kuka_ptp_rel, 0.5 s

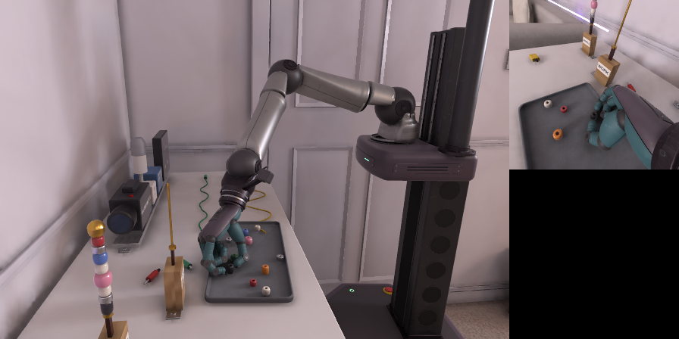R joints -5 76 51 76 -60 14 35, 531 457 5, -27 32 -91, 77 64 0, 12, tips 17 28 107, 18 66 108, 6 43 74, -10 41 66, -21 39 60. Torso joints 627. Base. Camera 478 1068 401, 1 -96 -28, -100 -1 0

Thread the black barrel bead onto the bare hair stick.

GRIP(4.4)
SET_thumb({thumb_x 0.2, thumb_y 4.7, thumb_z 0.7})
SET_index({index_x 0.4, index_y -4.9, index_z -0.1})
